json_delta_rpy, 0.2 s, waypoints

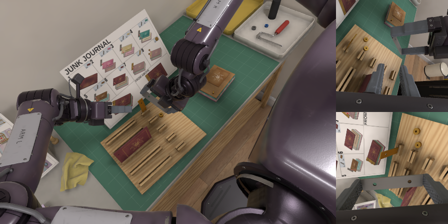R 487 -7 192, 61 15 -78, -76 -17 -63, 104. L 526 93 237, -29 -71 -64, -83 -14 54, 26. Base. Camera 118 250 831, 41 -33 -85, -77 -63 -13

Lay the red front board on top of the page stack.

{"right": {"position": {"x": -10.7, "y": -49.7, "z": -17.7}, "rotation": {"roll": -1.1, "pitch": 8.6, "yaw": -2.6}, "grip": 0.82}, "left": {"position": {"x": -7.0, "y": -0.7, "z": -9.2}, "rotation": {"roll": 1.3, "pitch": -7.5, "yaw": -4.6}}}
